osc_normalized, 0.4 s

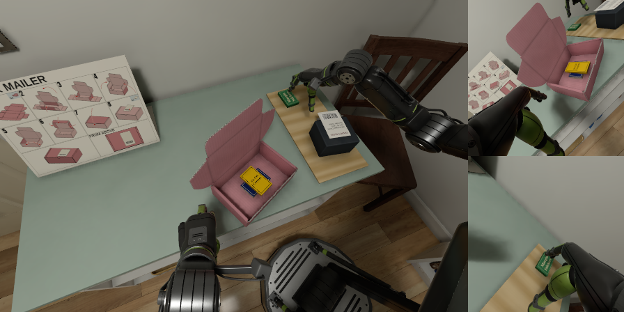R 562 -320 924, 2 -1 -100, 96 -27 2, 96, tips 15 -11 123, 24 102 126, 6 105 125, -10 41 66, -21 39 59. L 439 217 935, 0 0 -100, -81 58 0, 96, tips 15 13 123, 24 -104 125, 6 -106 126, -10 -40 66, -22 -39 60. Base. Camera 344 233 1471, 35 -35 -87, -71 -71 0

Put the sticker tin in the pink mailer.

[0.345, -0.324, -0.009, 0.021, 0.009, -0.166, -0.99, 0.000, 0.000, 0.000, -0.001, 0.006, -0.004, 0.000, 0.000, 0.000, 0.000, 0.000, 0.000, 0.000, 0.000, 0.000, 0.000, 0.000, 0.000, 0.000, 0.000, 0.000, -1.00, 0.000, 0.000, 0.000, 0.000, 0.000, 0.000, 0.000, 0.000, 0.000, 0.000, 0.000, 0.000, 0.000, 0.000, 0.000, 0.000, 0.000, 0.000]
